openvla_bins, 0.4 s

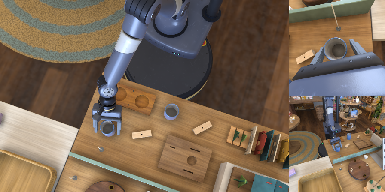R -150 140 1340, -6 79 61, -99 -10 2, 82. Base. Camera 1374, 0 -24 -97

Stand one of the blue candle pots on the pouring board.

128 128 128 128 128 128 97 128 128 128
